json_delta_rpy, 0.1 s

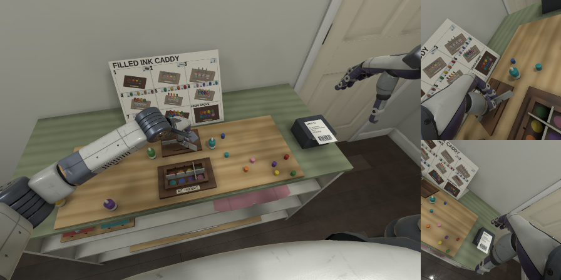R 386 -432 1146, 0 0 -100, 100 0 0, 96, tips 15 -12 123, 21 106 124, 4 106 125, -13 107 122, -28 104 102. L 550 -12 892, 1 1 -100, -84 55 -1, 0, tips 15 -40 125, 24 -53 126, 6 -54 125, -10 -43 56, -22 -42 51. Base. Camera 122 -16 1448, 59 -13 -80, -22 -98 0

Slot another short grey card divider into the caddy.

{"left": {"position": {"x": -6.5, "y": 1.1, "z": -0.1}, "rotation": {"roll": -0.2, "pitch": 0.1, "yaw": -3.7}}}
